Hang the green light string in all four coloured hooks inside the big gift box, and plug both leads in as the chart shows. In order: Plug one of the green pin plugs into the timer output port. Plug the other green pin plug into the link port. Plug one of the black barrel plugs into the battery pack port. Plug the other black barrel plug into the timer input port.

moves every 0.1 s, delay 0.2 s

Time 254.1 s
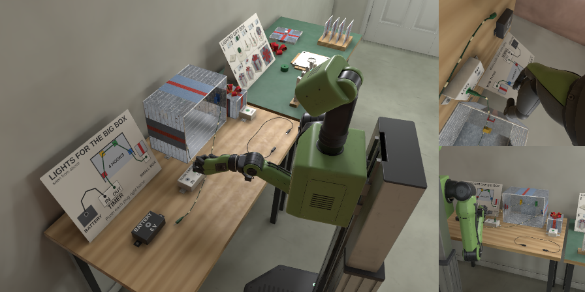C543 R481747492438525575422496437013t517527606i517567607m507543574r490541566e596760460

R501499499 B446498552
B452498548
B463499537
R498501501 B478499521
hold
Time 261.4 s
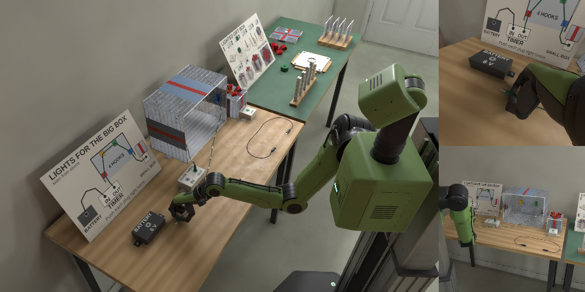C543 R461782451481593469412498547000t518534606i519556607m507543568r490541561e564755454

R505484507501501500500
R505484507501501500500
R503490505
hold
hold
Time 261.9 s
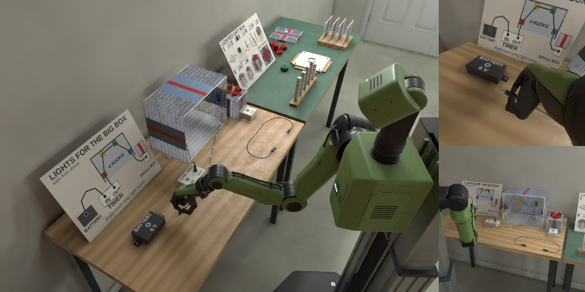C543 R463774455480593471413497549001t518534606i519556607m507544567r490542559e564755457

hold
R502497502498503503500t500504498i501495498
R504494505495507506500t500507496i501492496m500500499
R506491510492511509500t501508496i502491496m500500498r500501498
R507488513489514513500t501509496m500500497
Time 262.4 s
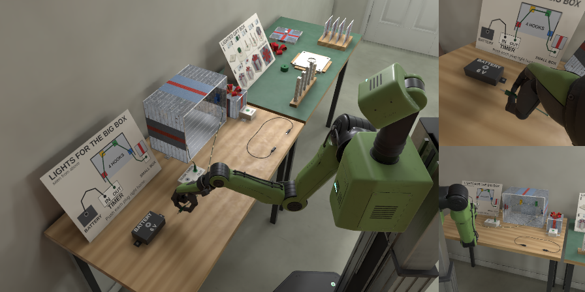C543 R464772456475592469415495553000t518535606i519556608m507544567r490542559e567756457

R509485517487516516500i502491495r500501498
R511483519484516518500t501510495i501490494
R513482521483515519500t501509496m500501499r500500499
R515483523482513520500t501510495
R516485527483509520500
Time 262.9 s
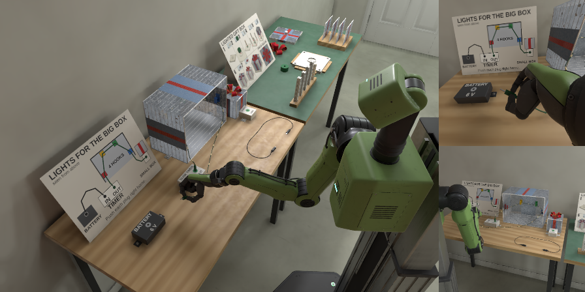C543 R468763464441570459436490576000t518535606i519555608m507545563r490543557e582760466

R518487530484505520500
R520490534488500518500t501512494i502488493
R522493536493494516500t501510495i502490494r500501499
R521497538501489513500t501509495m500500499
R520499540508485510500t501510495
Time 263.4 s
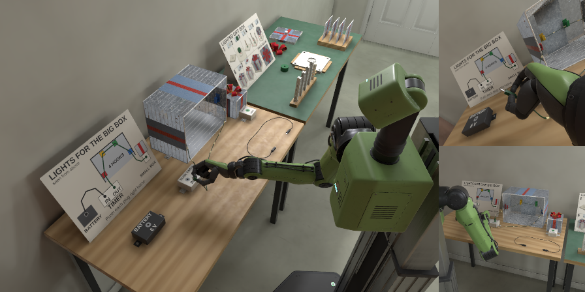C543 R478756480421535449443489581000t518535606i520555609m507545563r490543556e602753490

R518500541515483507500t501509496
R518501541520482505500i502491494
R518501541523483505500t501511494i502489493
R517501541525484505500t502513493i503487491
R517500539526485505500t502515492i502485490m500500501
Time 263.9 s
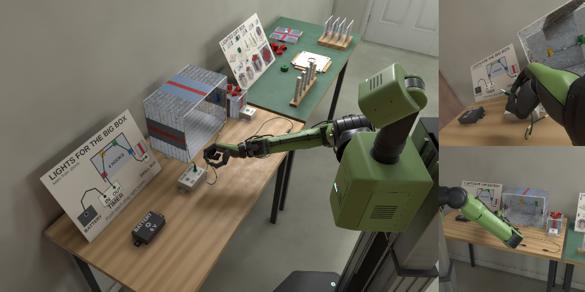C543 R489756502435543437424462553000t518535606i520555609m507545562r490544555e609729519

R518499538526486505500t502517490i502484488
R519499538526487505500t502519489i504483487
R519499537527488506500t502519488i504482486
R519499537527488507500t503519488
R520498538527489507500
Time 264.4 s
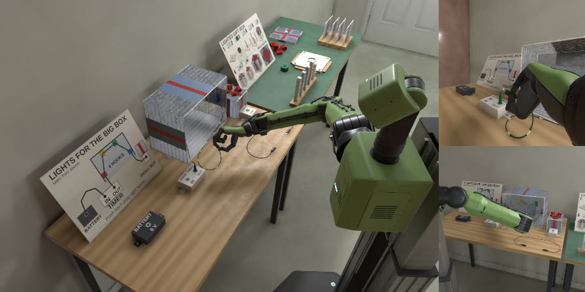C543 R499757523444566449421439507000t518535606i519555608m507545563r490544555e606711530

R521498538527489507500
R522498538527490508500
R522499539527491509500
R523499541528492509500
R523499542528494509500
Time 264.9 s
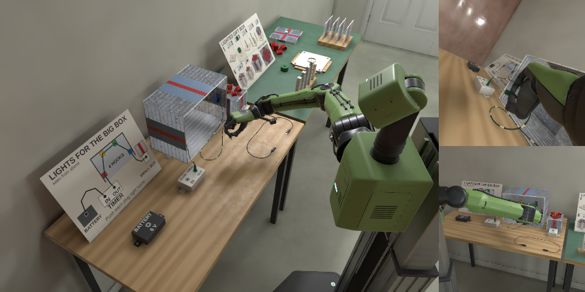C543 R510757546441577475434436461000t518535606i519555608m507545563r490544555e604702534

R523499542528495510500
R523500543528497510500
R523501544528499510500
R522503545528502510500
R520504545528505510500t502515491i503485489m500500499
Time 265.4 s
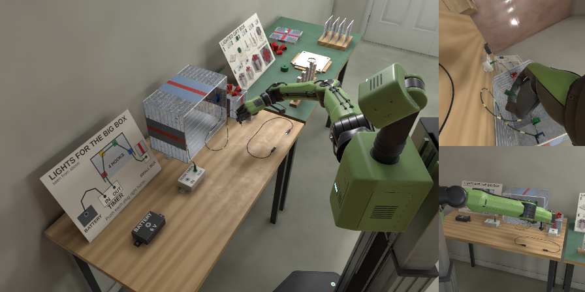C543 R522756570428569509448455427000t518535606i519555608m507545563r490544555e604700534

R518505545528508510500
R515506543527511510500t502514492i503486490
R511506542526513509500t502516491i503485489
R507506540524515507500t502517490i504483487
R503505534520515506500t502519488i504482486
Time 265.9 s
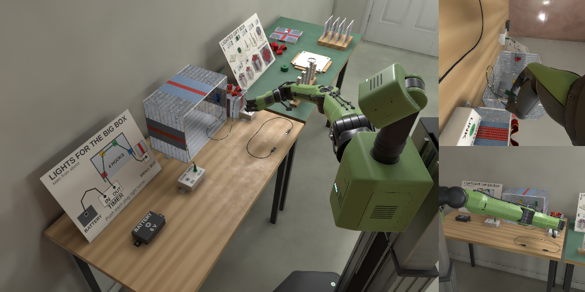C543 R531758595423541549441485420000t518535606i519555608m507545562r490544555e603708532

R500505527516514505500
R498503519511511503500
R498502512506507501500t502517490i504483487
R499501506503504500500t502513493i503486490
Rt501509496i502490494
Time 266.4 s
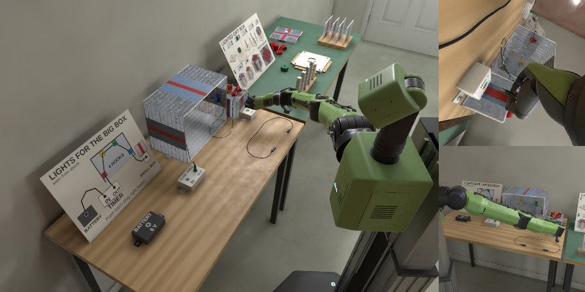C543 R532759609434520572426500433000t518535606i519555608m507545562r490544555e597714529

Ri502491494
hold
R500499500
hold
hold
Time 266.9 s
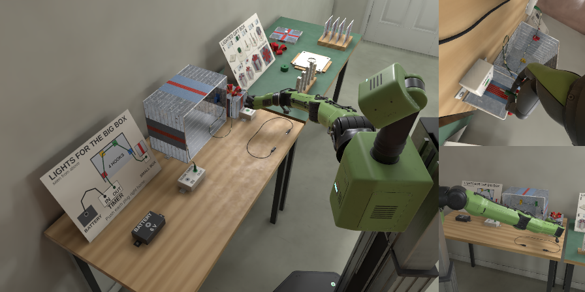C543 R532759609435519574425500434000t518535607i519555608m507545562r490544555e597714529

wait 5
R500504499500500498500
R500509498501501496500
R501511499501501495500
R501511499501502496500
R501509499500502497500
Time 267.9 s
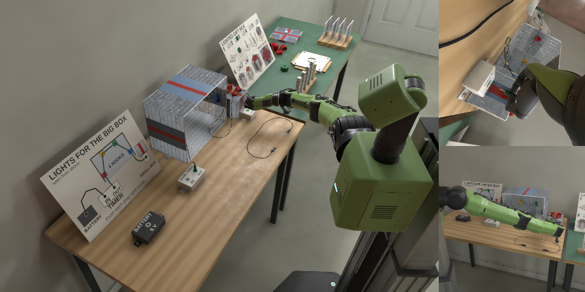C543 R532761609436521574425504434000t518535607i519555608m507545562r490544555e599715529

R500509499500502499500
R500507500500502500500
R499506500500502500500
R499506500500502500500
R500505499500502500500
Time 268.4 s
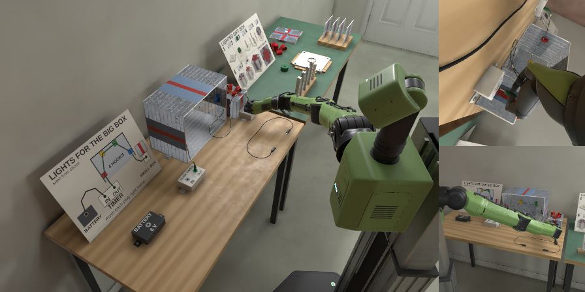C543 R533766609440523577422506437000t518535607i519555608m507545562r490544555e599717528

R500503500
Rt501510495i502490493m500500501
Rt502512494i503488492
Rt502514492i503486490
Rt502517490i504484488
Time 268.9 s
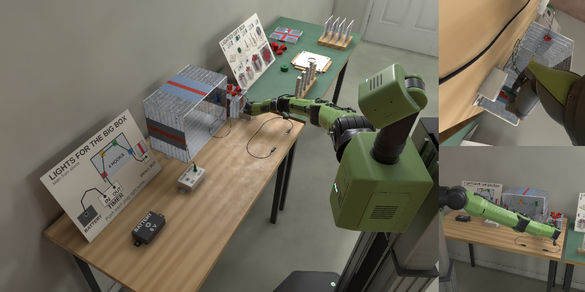C543 R532768609442523578421506439000t518535607i519555608m507545562r490544555e598717527

R501502500498501500500t502519489i504482487
R500505500496503501500t503519488i505482486
R500508500496504501500
R501511500498504500500t503519488
R501512500499503500500
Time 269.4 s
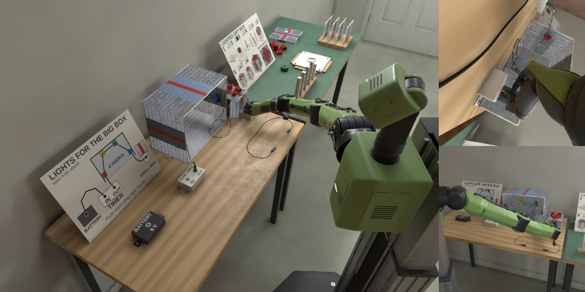C543 R532769609443525579419504441000t518535607i519555608m507545563r490544555e598718527

R502514499499503500500
R502513500
R502511501500501499500
hold
hold
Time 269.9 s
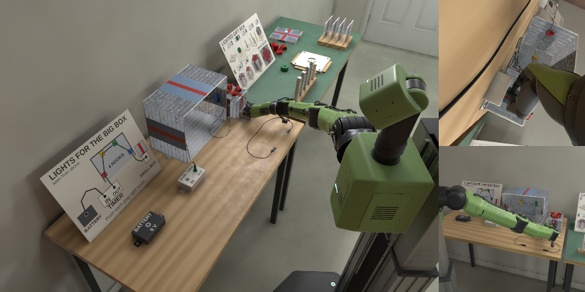C543 R532771609447525581417503444000t516535606i519555609m507545563r490544555e597720526

R501503500500499500500
R500498500500497500500t504515492i504485490
R500497500t501505498i501494497
Rt500499500i500501500
Rt499498500i500502500
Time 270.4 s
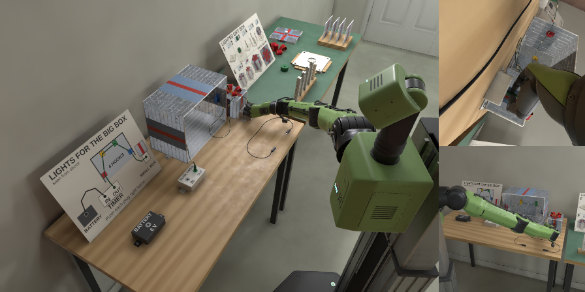C543 R532771609445526579418503442000t517535606i519555609m507545563r490544555e598719527

Rt499496501i499504500
Rt499495501i499504500
Rt500490501i499511499m500499505r500498504
Rt501495500i499509499m500498507r500499505
Rt501498499i499506499m500498507r500497507
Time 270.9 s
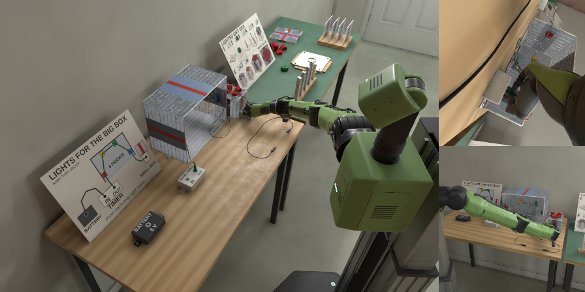C543 R532771609445525579418503442007t516531607i518560609m507545563r490544555e597719527

Rm499500506r500498507
Rm499500504r500499505
R503499496500497500500m500500503r500500503
R506498492499494500500
R510495489498491501500
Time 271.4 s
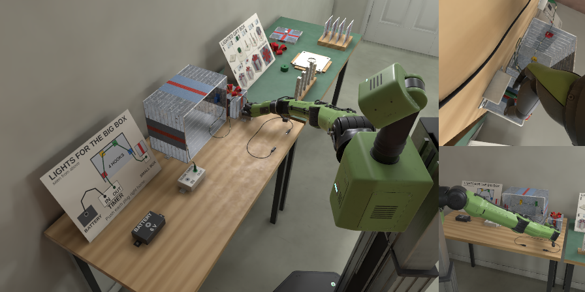C543 R532771609444525579419503442013t517527606i517567608m506543573r490540565e598719527

R511491485497488502500
R514487482497485503500
R515483480497484504500
R514480481497485506500
R513480484497487506500
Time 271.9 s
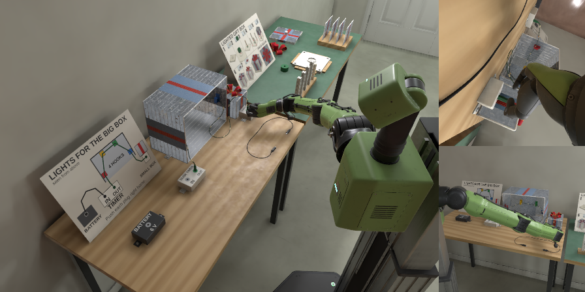C543 R538766601428526565433498426013t517527606i517567608m507543574r490541566e601716528

R510483488498491504500
R507488492499494503500
R504493495499497502500
hold
R500499499500499500500
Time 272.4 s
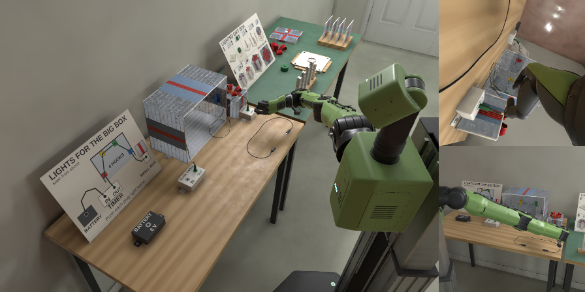C543 R543758594416522550447491415013t517527606i517567608m507543574r490541566e601714529

hold
hold
hold
R500499500
R500494500e500494500
R500486500e500486500
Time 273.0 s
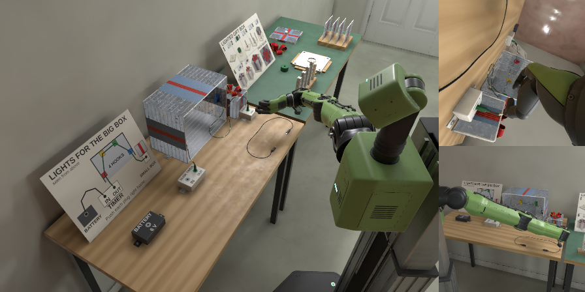C543 R543757594416522549448490415013t517527606i517567608m507543574r490541566e601714529

R500478499e500480500
R500473499e499476501
R500473499e499476501
R500475499e500477500
R500476499e500478500
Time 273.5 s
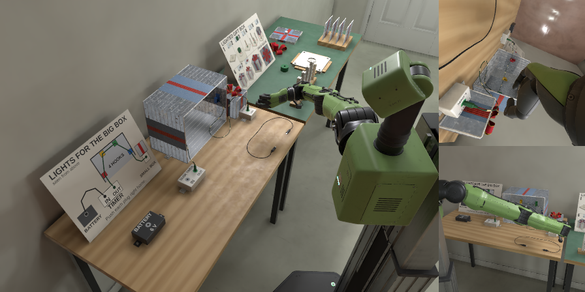C543 R543746594415522548449490415013t517527606i517567608m507543574r490541566e601703529

R500478499e500478500
R500477499e500478500
R500477499e500478500
R500477499e500478500
R500478499e500479500
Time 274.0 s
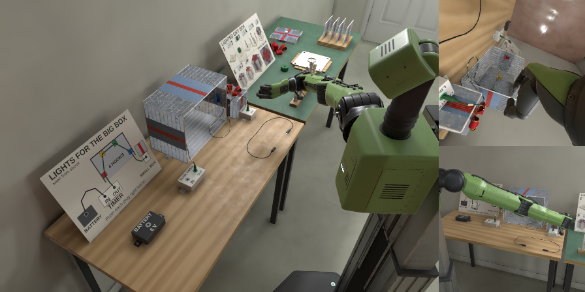C543 R543734594415522548449490415013t517527606i517567608m507543574r490541566e601691529

R500482499e500480499
R500488499e500487499
Re500494499
hold
hold
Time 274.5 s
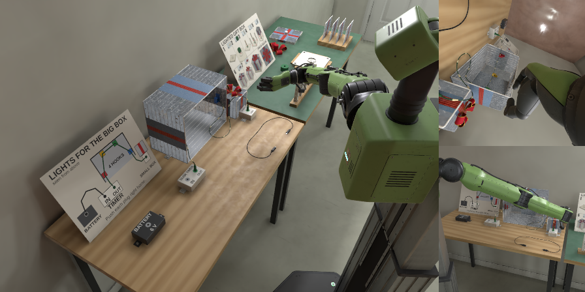C543 R543726594416522549448490415013t517527606i517567608m507543574r490541566e601683529

hold
hold
R504500500497501498500t500499500
R508502501493502496500
R512504503488504494500
R515506504485505493500
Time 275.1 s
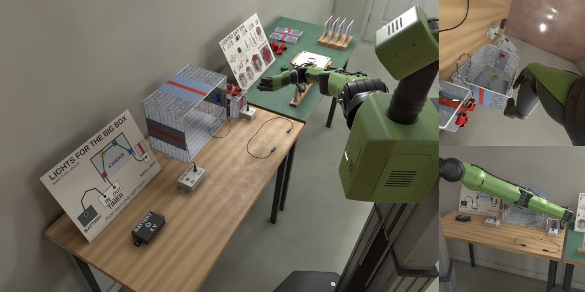C543 R544727594416525548448488416014t517527606i517567608m507543574r490541566e602682529

R518507504482507491500
R520508505480509490500
R520509505479510490500
R521509505479511491500
R521509506479512492500
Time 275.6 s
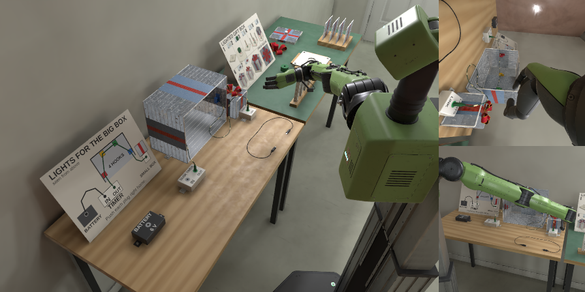C543 R554731596428552546435472429014t517526606i517567608m507543574r490541566e605680530

R520509506480513492500
R520509506480513492500
R520509506480514493500
R520509506481516494500
R521509505482517494500
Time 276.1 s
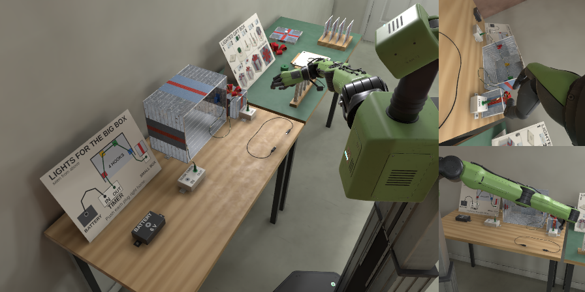C543 R565738599447578535417462460014t517526606i517567608m507543574r490541566e608679530

R521509504482517495500
R521509505483518495500
R520509505483519496500
R520509505484519497500
R519509505486518497500
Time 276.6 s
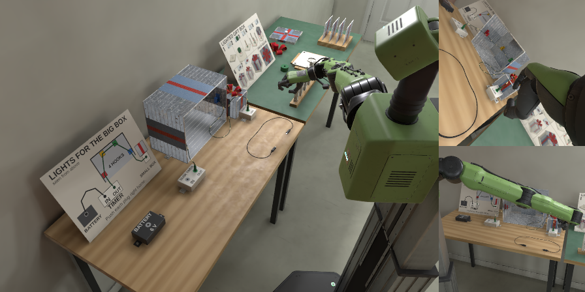C543 R577743601464591520407464501014t517526606i517567608m507543574r490541566e611679530

R517508504488516498500
R512505502491512499500
R509503502494509499500
R505502501
hold
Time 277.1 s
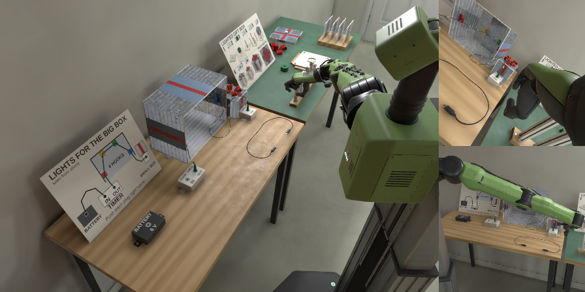C543 R586747602471596507411471535014t517526606i517567608m507543574r490541566e613680529

hold
R499499500
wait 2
B500500505
B500500519
B500500537
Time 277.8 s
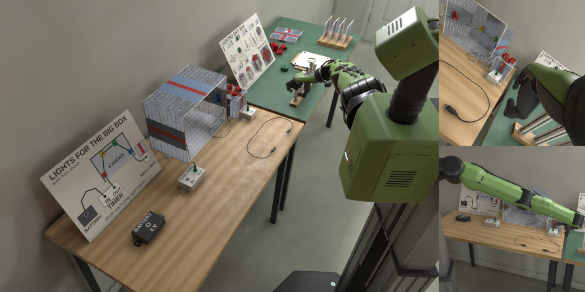C543 R587748603472596507412471537014t517526606i517567608m507543574r490541566e613680529

R497500499 B500500552
B500500559
R498499499 B500500557
B500500546
B501500528
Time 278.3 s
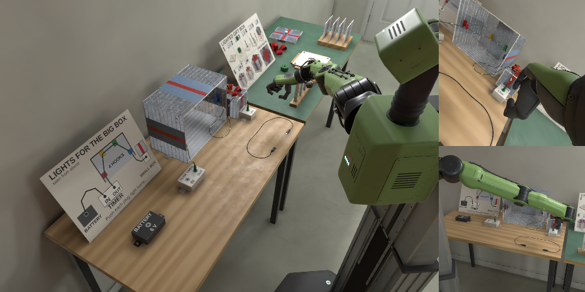C543 R555748596471596502407471522014t517526606i517567608m507543574r490541566e591680527

R503500500
R503500501
hold
hold
hold
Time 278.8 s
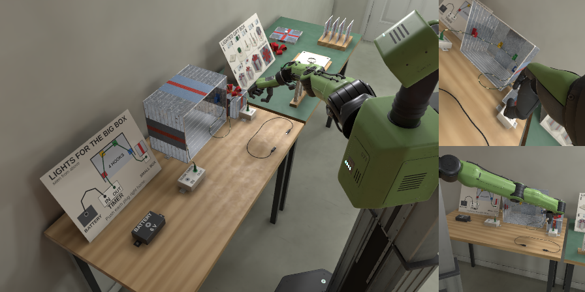C543 R543748591471596500405472516014t517526606i517567608m507543574r490541566e585680526

R507502499499501499500
R516505499497502497500
R524508498496503496500
R530512497495505495500
R536516495493507494500
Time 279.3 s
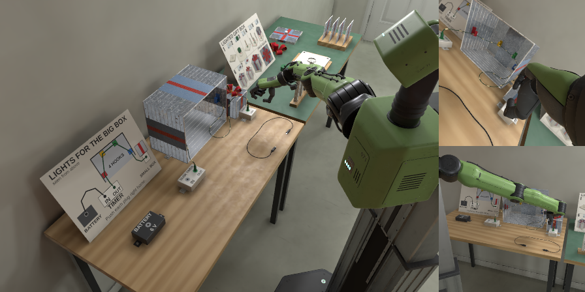C543 R547749591474596498405475518014t517526606i517567608m507543574r490541566e587680526

R541519494493509493500
R542522494493510493500
R541524493494511494500
R538527493495512495500
R535528493496513495500
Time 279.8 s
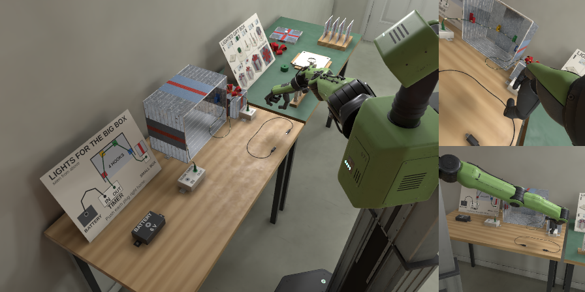C543 R568759588484598489407488535014t517526606i517567608m507543574r490541566e596685523

R530525493498512496500
R524521494499509497500
R516516496499507498500
R510511497499504498500
R505506499500502499500
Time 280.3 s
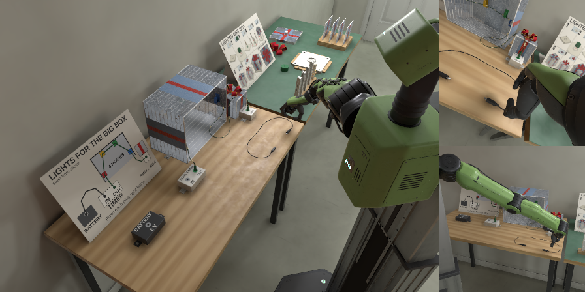C543 R584772584488598487416497554014t517526606i517567608m507543574r490541566e602690519

hold
hold
hold
R498504496499500500500t500502500i500499500
R495508492t501504499i501496499m500500499r500500499
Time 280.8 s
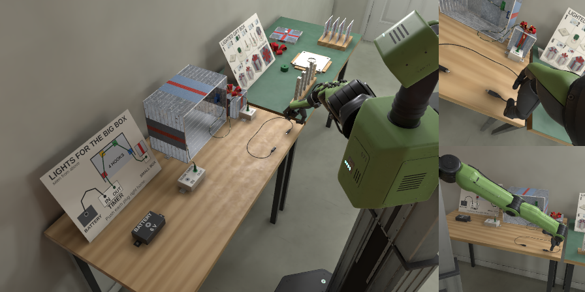C543 R586774584488598487417498556014t517526606i517567608m507543574r490541566e602691519

R493512489498499501500t500501500i500499500m500500501r500500501
R492513487t500503499i500497499m500500499r500500499
R494515489499500501500t500499500i500501500m500500501r500500501
R495514491
R496513493500501500500i500501501
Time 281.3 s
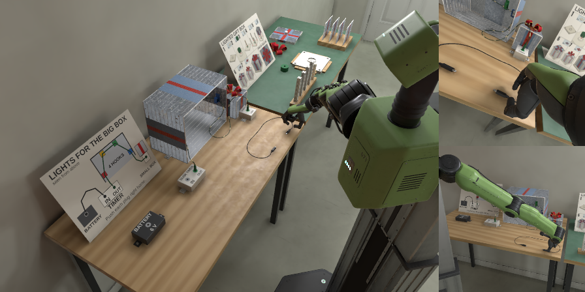C543 R583780579488598485417498555010t517529606i518565607m507543573r490541565e603693517

R497509497501501499500
R498505499
hold
Rt500500501
R500500500t500504501i500496500
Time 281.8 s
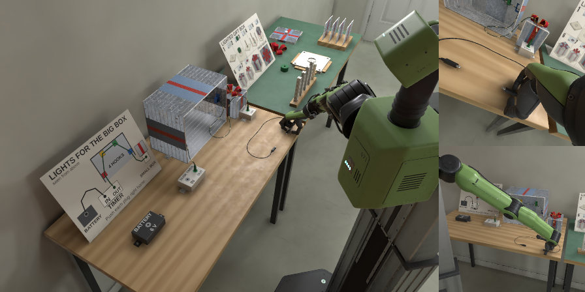C543 R582785577488598485418498557012t517528606i518566608m507543574r490541566e603694516

Ri500495500
Rt500505500i501495500
Ri501495500
Ri501495500
Rt500502500i500495500
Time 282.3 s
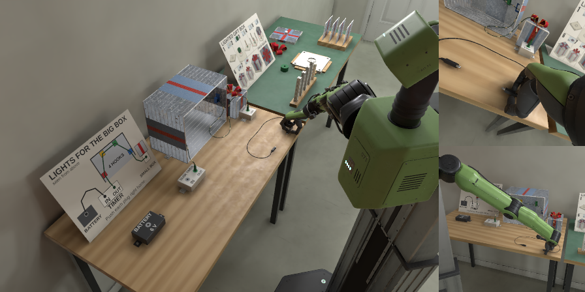C543 R582785577488598485418498556004t518532606i518560608m507543574r490541566e603694516

Rt500502501i500495500
Rt500499500i500499499
Rt501502498i501497497m500500498r500500498
Rt500504497i501495496m500500497r500500497
Rt501505497m500500497
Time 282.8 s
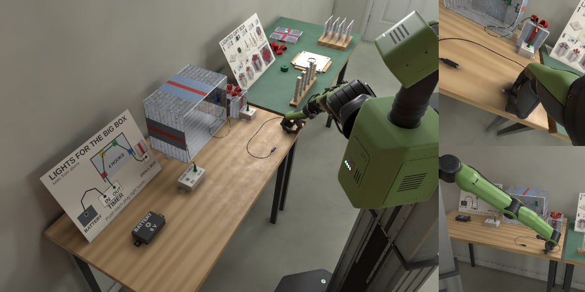C543 R581785577488598485417498556002t518533606i519557608m507543574r490541566e603694516

R501496500t500505498i501494498m500500497r500500497
R502492501499499501500t500505498m500500497r500500497
R502490502498499501500m500500497
R501489503497499501500t500506497i501493497m500500497r500500497
R501486504497498501500t500505498i501495498m500500497
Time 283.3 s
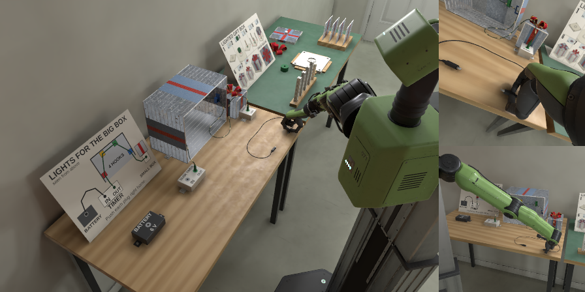C543 R582782577487598484417498556000t518534606i519555608m507543569r490541561e603693517

R503484505498498501500
R505482506499499501500t500506498i501494497m500500497r500501498
R505483506499500501500
R503490503499500501500t501507497i501493496m500501498r500501498
hold
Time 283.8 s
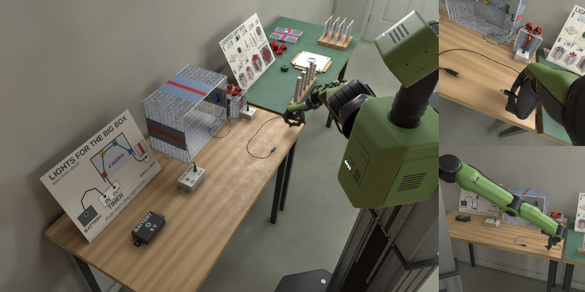C543 R584774580486597480416499554000t517535606i519555608m507543565r490541558e603691519

hold
Rm500501499r500501499
R500499500
hold
R498498498500498500500t501511494i503488493m500500501r500500501
R496496496500494500500t501512494
R491493492500488501500t501513493i503487492m500499502r500500502
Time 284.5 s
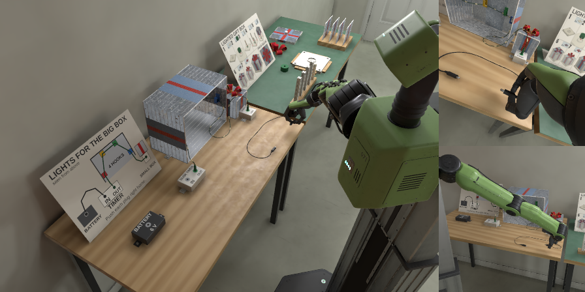C543 R584773580485597480416499554000t518535606i519555608m507545563r490543556e603690519

R487489488500483502500t501514493r500500501
R483486484500479502500t500510495i502490494m500500499r500500499
R480485482500476502500
R478483480500474503500
R477483478500473504500i503489493
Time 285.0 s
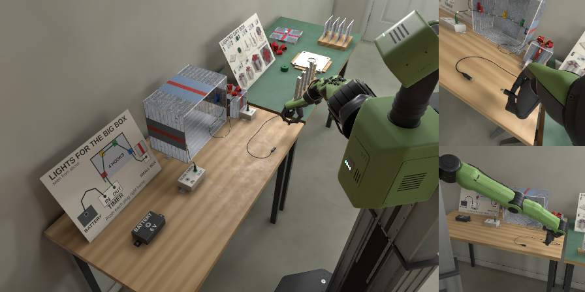C543 R578768574489597476404496528000t518535606i518555609m507544564r490543557e603684523

R477484477500473504500
R477485477501474505500
R477486477501474506500i502490494
R476487476501475506500r500501499
R476488475501475507500
